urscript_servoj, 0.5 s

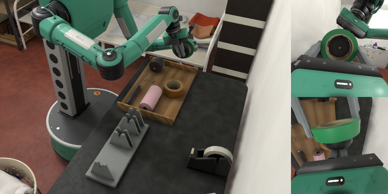R joints 84 11 -78 97 -116 92 -25, 602 73 212, 37 11 -92, 88 27 39, 7. L joints 15 11 0 103 -67 65 -69, 585 128 214, 26 -90 35, -96 -28 0, 107. Torso joints 548. Camera 1030 -1030 992, -36 64 -67, 86 51 3
servoj([1.4708, 0.1979, -1.3569, 1.6865, -2.0169, 1.6131, -0.4402]) # right
rq_move(240) # right
servoj([0.2573, 0.1865, 0.0053, 1.7908, -1.1773, 1.1345, -1.2004]) # left
rq_move(8) # left
set_torso([0.548])

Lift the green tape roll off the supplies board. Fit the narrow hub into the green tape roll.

servoj([1.4753, 0.1498, -1.3647, 1.6636, -2.0229, 1.6179, -0.4146]) # right
rq_move(255) # right
rq_move(30) # left
